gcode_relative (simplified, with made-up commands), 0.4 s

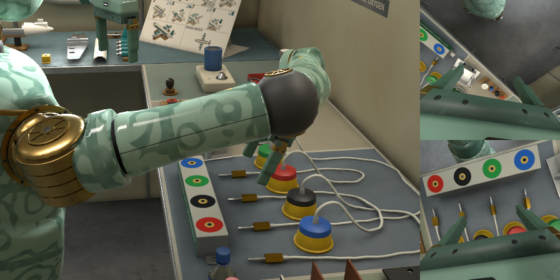R 526 -212 89, -32 20 -93, 54 84 0, 110. L 459 165 248, 0 0 -100, 0 100 0, 110. Base. Camera -196 -869 590, 61 67 -42, 74 -67 2

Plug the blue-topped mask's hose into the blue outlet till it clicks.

T1 G91 G1 X0.9 Y2.8 Z-36.9 A0.6 B0.0 C0.5 S57.1
